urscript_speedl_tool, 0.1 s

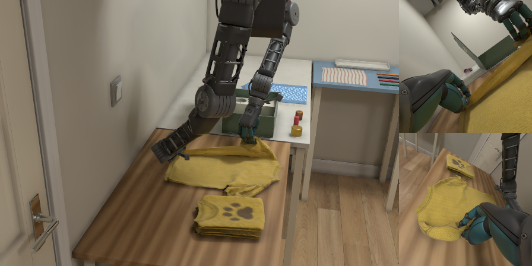R 223 893 1784, 8 99 11, -60 14 -79, 0, tips 17 50 121, 30 55 125, 4 57 126, -13 51 122. L -57 940 1764, 12 82 56, -17 57 -80, 0, tips 16 -49 120, 24 -57 125, 3 -55 124, -12 -52 122. Base. Camera 965, 1 44 90, 100 -2 0

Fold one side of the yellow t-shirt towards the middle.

speedl(in_tool([-0.020, -0.044, 0.011, -0.09, -0.03, -0.03]), a=5) # right
rq_move(255) # right
set_thumb([0.000, 0.000, 0.000]) # right
set_index([0.000, 0.000, 0.000]) # right
set_middle([0.000, 0.000, 0.000]) # right
set_ring([0.000, 0.000, 0.000]) # right
speedl(in_tool([0.000, 0.000, 0.000, 0.00, 0.00, 0.00]), a=5) # left
rq_move(255) # left
set_thumb([0.000, 0.000, 0.000]) # left
set_index([0.000, 0.000, 0.000]) # left
set_middle([0.000, 0.000, 0.000]) # left
set_ring([0.000, 0.000, 0.000]) # left
set_base([0.000, 0.000, 0.00])
